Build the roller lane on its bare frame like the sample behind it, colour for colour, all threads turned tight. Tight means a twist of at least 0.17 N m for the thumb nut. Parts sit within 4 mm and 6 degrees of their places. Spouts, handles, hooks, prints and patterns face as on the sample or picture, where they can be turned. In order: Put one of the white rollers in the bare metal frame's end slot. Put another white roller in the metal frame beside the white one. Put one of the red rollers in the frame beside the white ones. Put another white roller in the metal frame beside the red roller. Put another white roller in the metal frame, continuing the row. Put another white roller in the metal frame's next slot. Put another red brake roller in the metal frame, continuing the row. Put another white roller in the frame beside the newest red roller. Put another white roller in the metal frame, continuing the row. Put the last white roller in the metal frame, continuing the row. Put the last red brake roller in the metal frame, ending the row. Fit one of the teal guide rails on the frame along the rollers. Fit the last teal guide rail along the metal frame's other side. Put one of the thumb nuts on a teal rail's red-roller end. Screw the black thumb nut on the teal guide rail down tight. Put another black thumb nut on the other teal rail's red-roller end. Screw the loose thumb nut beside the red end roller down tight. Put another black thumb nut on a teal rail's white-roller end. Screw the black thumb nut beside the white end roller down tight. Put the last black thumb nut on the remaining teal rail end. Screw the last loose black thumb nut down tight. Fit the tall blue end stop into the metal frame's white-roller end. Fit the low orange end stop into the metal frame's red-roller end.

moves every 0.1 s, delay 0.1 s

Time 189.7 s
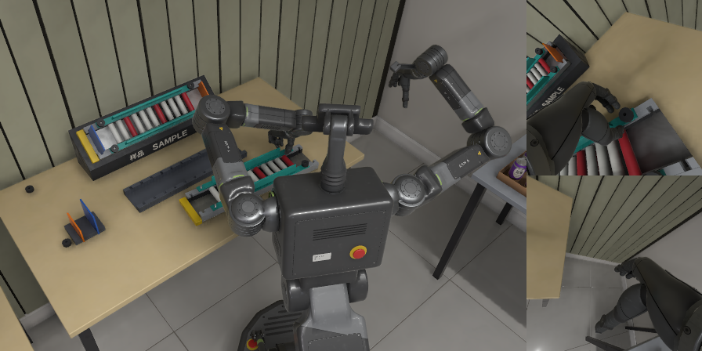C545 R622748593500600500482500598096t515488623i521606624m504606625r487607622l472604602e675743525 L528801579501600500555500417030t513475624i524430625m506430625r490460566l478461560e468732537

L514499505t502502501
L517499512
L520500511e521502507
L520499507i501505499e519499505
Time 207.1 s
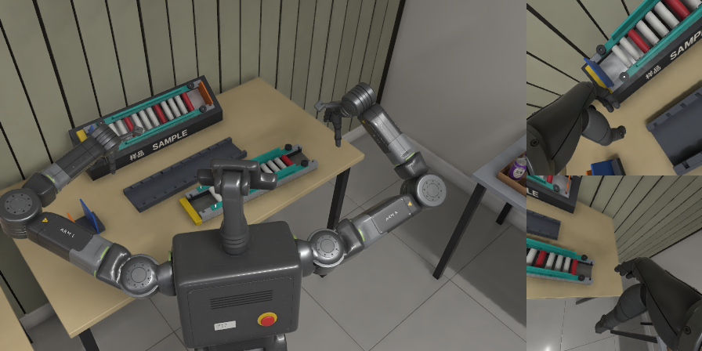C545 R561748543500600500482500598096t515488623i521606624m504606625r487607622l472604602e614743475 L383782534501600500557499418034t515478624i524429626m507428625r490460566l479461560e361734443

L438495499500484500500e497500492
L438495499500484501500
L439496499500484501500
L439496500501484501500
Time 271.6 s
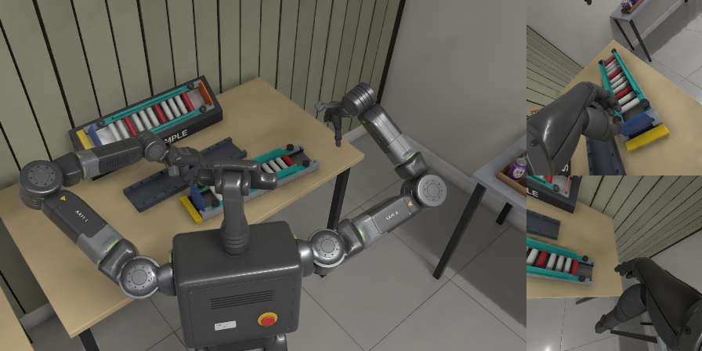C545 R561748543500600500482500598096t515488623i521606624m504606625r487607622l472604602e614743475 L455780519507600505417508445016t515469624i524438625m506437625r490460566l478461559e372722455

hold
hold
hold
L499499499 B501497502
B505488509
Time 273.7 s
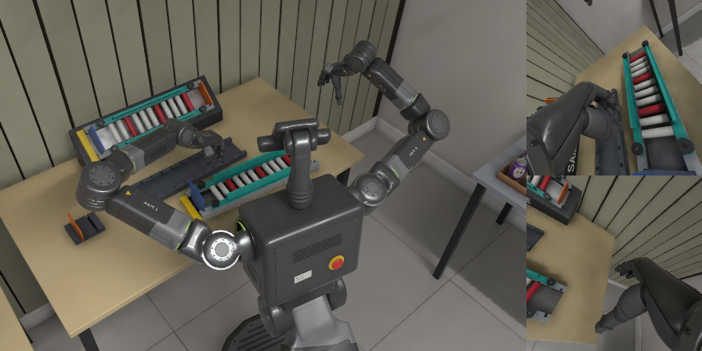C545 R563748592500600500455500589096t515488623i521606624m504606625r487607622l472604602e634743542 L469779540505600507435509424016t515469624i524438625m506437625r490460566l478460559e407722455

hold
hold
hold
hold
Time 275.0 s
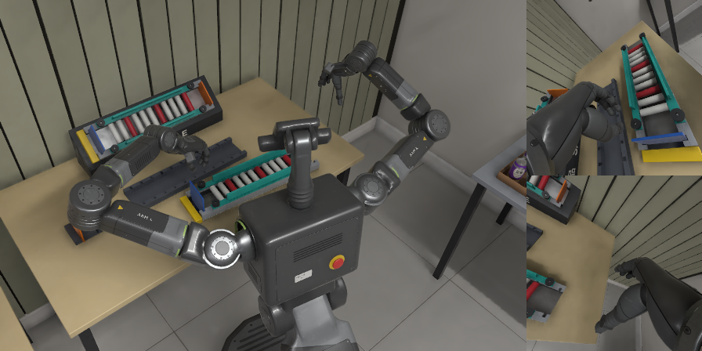C545 R564748593500600500455500589096t515488623i521606624m504606625r487607622l472604602e634743542 L454781533505600507433508426018t514470624i524437625m506436625r490460566l478460559e401730443

L447504474499503500500e494521466
L447504475e497517470
L448503475499502500500
L448504474500503501500
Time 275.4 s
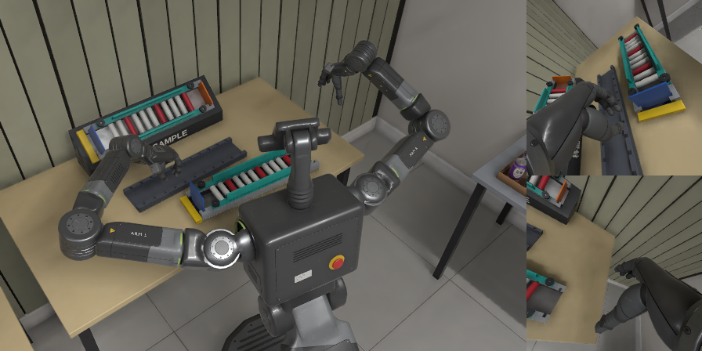C545 R564748593500600500455500589096t515488623i521606624m504606625r487607622l472604602e634743542 L433782523506600506431508428018t514470624i524437625m506436625r490460566l478460559e399738429

L447503474500503501500
L446504474499503501500
L446504474499502500500e501507488
L448504474499502500500e501503492
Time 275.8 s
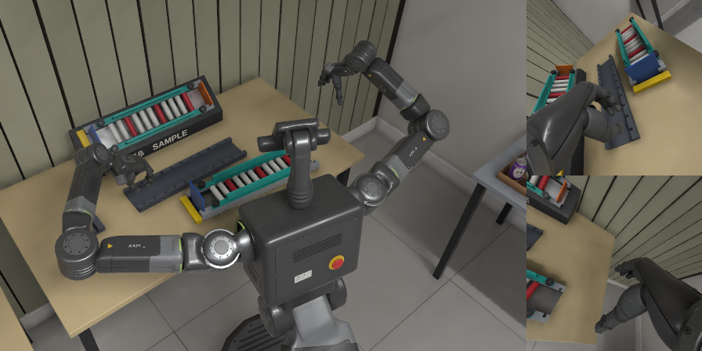C545 R564748593500600500455500589096t515488623i521606624m504606625r487607622l472604602e634743542 L409785512505600506428508431018t514470624i524437625m506436625r490460566l478460559e399745419

L448503474499502500500
L448504475499503501500
L448504475500503501500
L448504475500503501500
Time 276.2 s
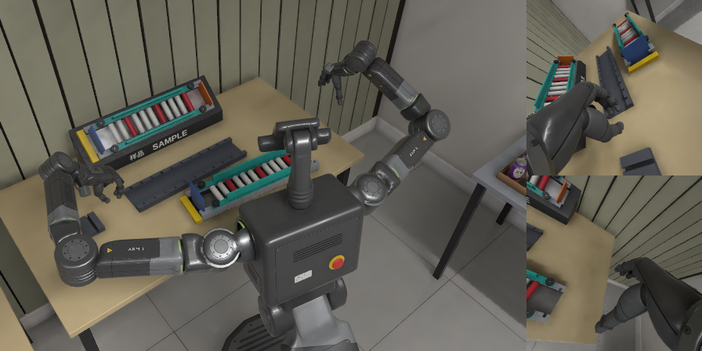C545 R564748593500600500455500589096t515488623i521606624m504606625r487607622l472604602e634743542 L391786503506600505426508433018t514470624i524437625m506436625r490460566l478460559e399746418

L448505475e497498515
L454509478499502501500e497496519
L460513481499502501500e498497521
L475516488
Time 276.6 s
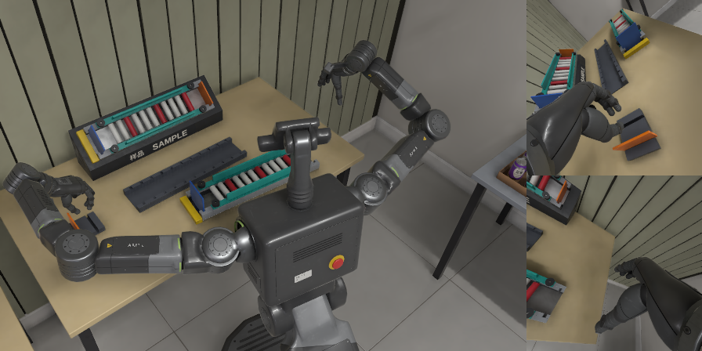C545 R564748593500600500455500589096t515488623i521606624m504606625r487607622l472604602e634742542 L370789494506600505424508435018t514470624i524437625m506436625r490460566l478460559e398746423

L488516495
L497510498
hold
hold
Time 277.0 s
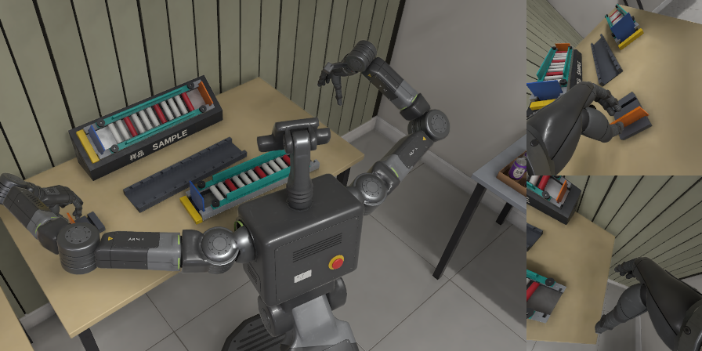C545 R564748593500600500455500589096t515488623i521606624m504606625r487607622l472604602e634743542 L363795491506600504423507436018t514470624i524437625m506436625r490460566l478460559e397747427

hold
L501499500
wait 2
L502499500
hold
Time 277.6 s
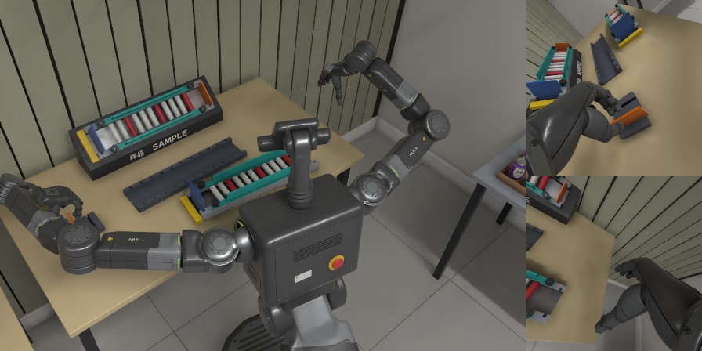C545 R564748593500600500455500589096t515488623i521606624m504606625r487607622l472604602e634743542 L363795491505600504423507436018t514470624i524437625m506436625r490460566l478460559e397747427

L502499500
hold
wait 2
L502505500
L503512500500501500500
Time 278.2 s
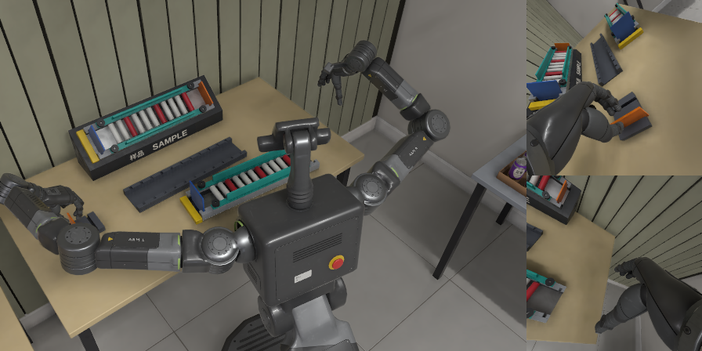C545 R564748593500600500455500589096t515488623i521606624m504606625r487607622l472604602e634743542 L364795491505600504423507436018t514470624i524437625m506436625r490460566l478460559e397747427

L503517500
L502516500
L501509500
hold
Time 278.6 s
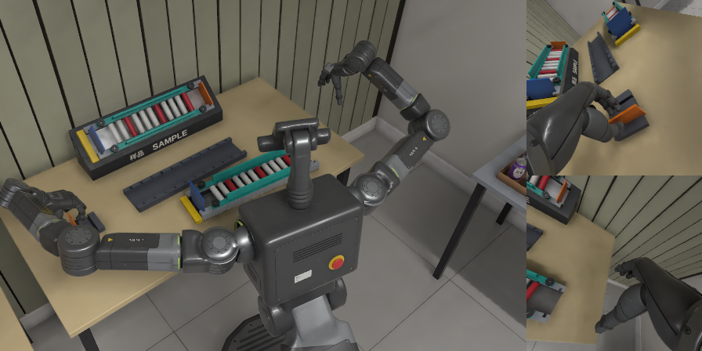C545 R564748593500600500455500589096t515488623i521606624m504606625r487607622l472604602e634743542 L364801491506600504423507437018t514470624i524437625m506436625r490460566l478460559e397749427

hold
Lt501497500i500503500m500503500
L501499499t501495500i500505500m500505500
Lm500505500
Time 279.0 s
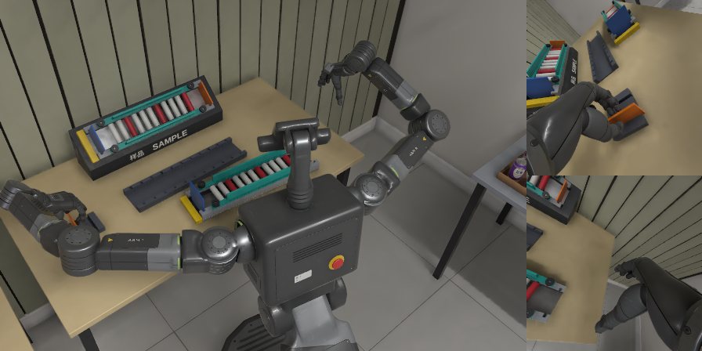C545 R564748593500600500455500589096t515488623i521606624m504606625r487607622l472604602e634743542 L364802491506600504423507437016t515468624i524438625m506438625r490460566l478460559e397749427

Lt500496500i500505500m500505500
Lt500496500i500505500m500505500
Lt500496500i500505500m500505500
Lt500496500i500506500m500505500
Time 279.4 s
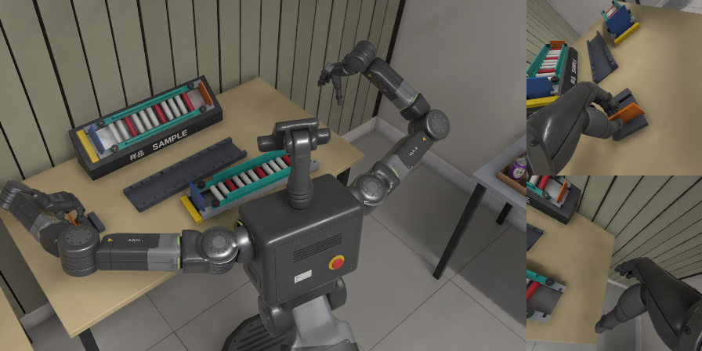C545 R564748593500600500455500589096t515488623i521606624m504606625r487607622l472604602e634743542 L364802491506600504423507437004t515463624i524444626m506444626r490460566l478460559e397749427

Lt500498499i499502499m500501499
Lt501491497i498504498m500503498r500500498l501500499
Lt502484494i498505497m500506496r500500497l501500497
L501497499t502483493i498507497m500507496
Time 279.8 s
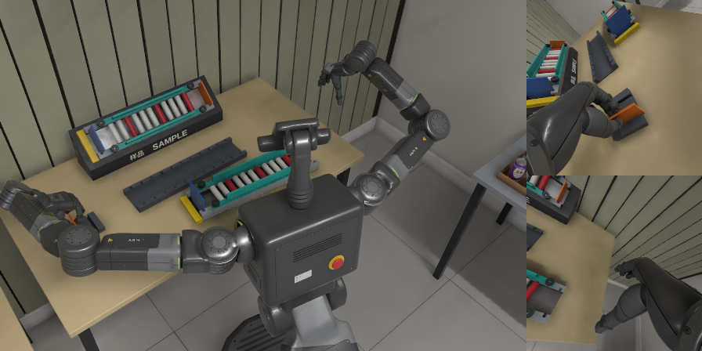C545 R564748593500600500455500589096t515488623i521606624m504606625r487607622l472604602e634743542 L364802491506600504423507437001t515462624i523446625m506446625r490460564l479460558e397749427

L501490499i498508497m499508496r500500497
L501481499r500500497l501500498
L500471499l501499498
L499464499t501485495r500500497l500499498
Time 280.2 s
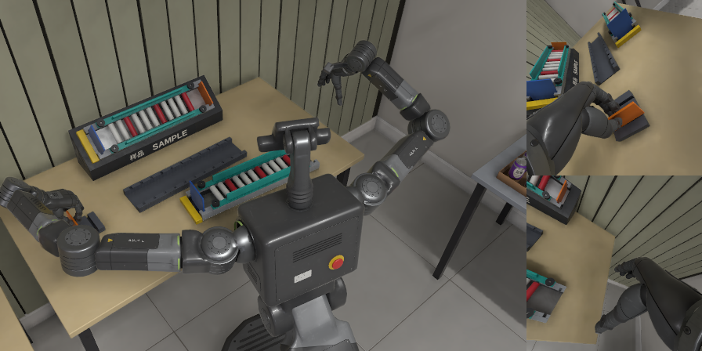C545 R564748593500600500455500589096t515488623i521606624m504606625r487607622l472604602e634743542 L364798491506600504423507437000t515461623i523446625m506446625r490460561l479460555e397748427

L499461499
L502460500500499500500r500499497l500500498e501486502
L511460504e503485499
L522460509500500500500r500499498l500499498e503485494
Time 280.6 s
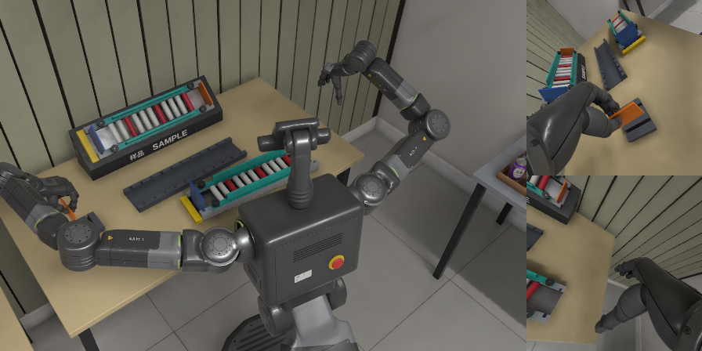C545 R564748593500600500455500589096t515488623i521606624m504606625r487607622l472604602e634743542 L364783491506600504423507436000t515461624i523446625m506446625r490459558l479460553e398744428

L537472516500501500500
L548484523
L555495525500501500500r500499499l500499499
L556499525
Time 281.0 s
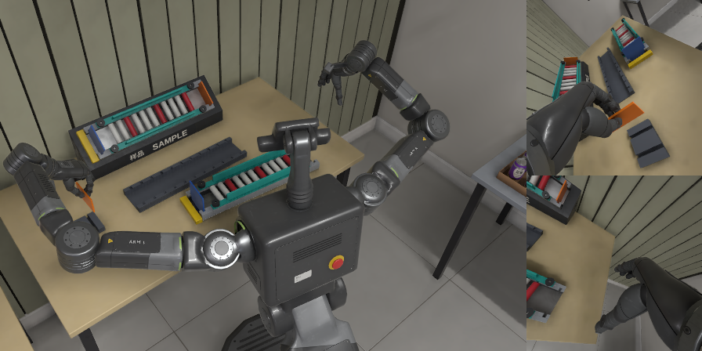C545 R564748593500600500455500589096t515488623i521606624m504606625r487607622l472604602e634743542 L379774499505600504422506437000t515461624i523446625m506446625r490459557l478459552e399741424

L557500526501501500500e501498496
L557501526501501499500r499499499
L557500526
L556501525500501499500
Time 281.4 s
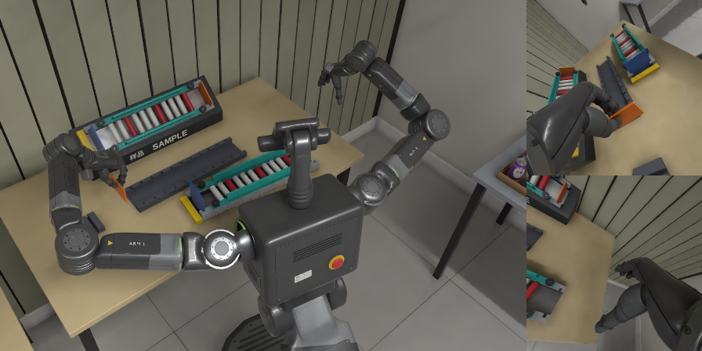C545 R564748593500600500455500589096t515488623i521606624m504606625r487607622l472604602e634743542 L404774510505600504422507438000t515461624i523446625m506446625r490457556l478458551e399741423

L557501526e500491517
L556501526500501500500e501488518
L556500526501501500500e502486523
L556501526e502488526
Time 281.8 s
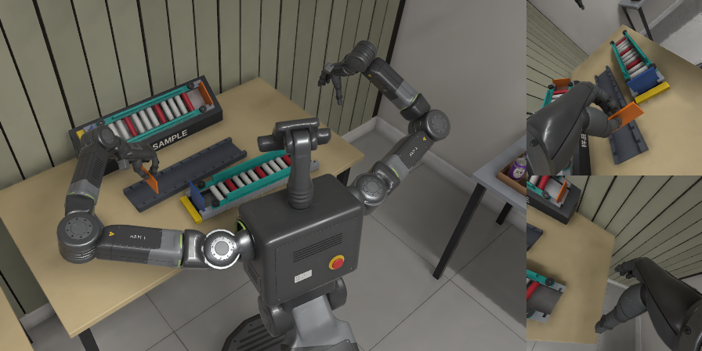C545 R564748593500600500455500589096t515488623i521606624m504606625r487607622l472604602e634743542 L423775519505600503421506439000t515461624i523446625m506446625r489457556l478458551e399738428

L556501525501501499500e504486530
L556500525e506485534
L556501525500501500500e508485537
L556500526501502500500e511483540
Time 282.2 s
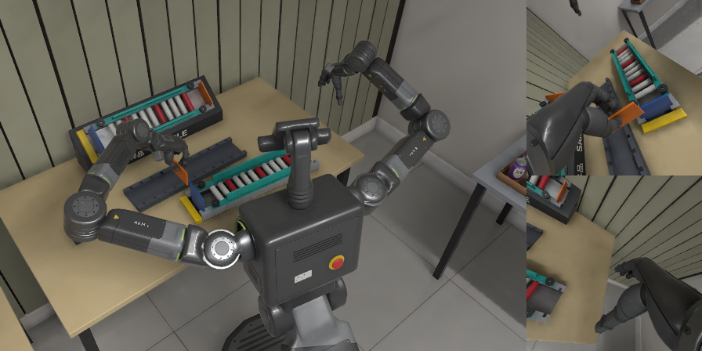C545 R564748593500600500455500589096t515488623i521606624m504606625r487607622l472604602e634743542 L445776530506600504420507440000t515461624i523446625m506446625r489457556l478458551e400732439

L555501525e514484541
L555500525e518483543
L555501525e522484545
L555500526500501500500e525484545
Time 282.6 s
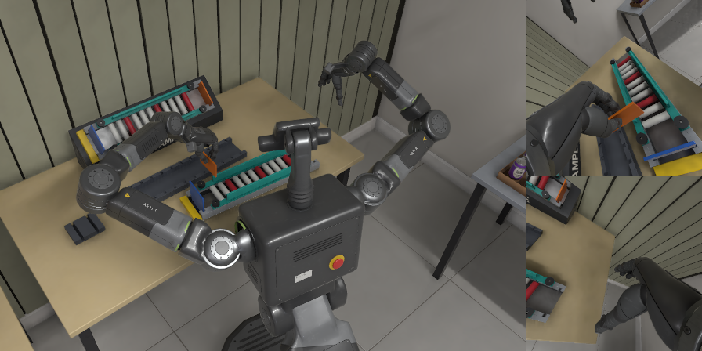C545 R564748593500600500455500589096t515488623i521606624m504606625r487607622l472604602e634743542 L467776540505600504419506442000t515461624i523446625m506446625r489457556l478458551e406725456

L554501525e527488544
L555500525501501499500e532488544
L555501525501501499500e535489542
L554500525e538490540
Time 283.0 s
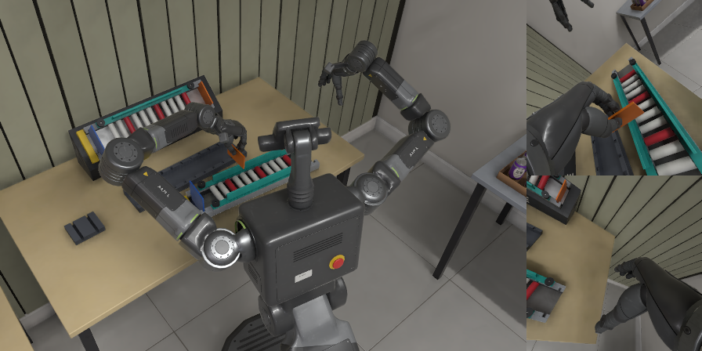C545 R564749593500600500455500589096t515488623i521606624m504606625r487607622l472604602e634743542 L489777551506600503418506443000t515461624i523446625m506446625r489457556l478458551e417719474

L554500525e540494539
L554500525501501500500t500485494i499508497m500507497e543496537
L555501525e546501537
L555500525501501500500e548503534
